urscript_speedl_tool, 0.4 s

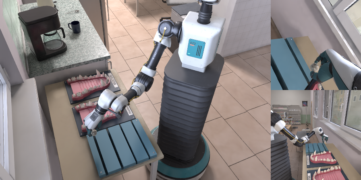R -222 1042 757, -12 99 9, -68 -1 -73, 17, tips 15 25 124, 16 69 125, 7 45 64, -10 41 58, -22 41 52. Base. Camera 1145, 0 69 72, 100 0 0

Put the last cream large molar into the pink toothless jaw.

speedl(in_tool([0.099, 0.035, -0.027, -0.03, 0.68, 1.12]), a=5)
rq_move(250)
set_thumb([0.000, 0.000, 0.000])
set_index([0.000, 0.000, 0.000])
set_middle([0.000, 0.000, 0.000])
set_ring([0.000, 0.000, 0.000])
set_little([0.000, 0.000, 0.000])
set_base([0.000, 0.000, 0.000])
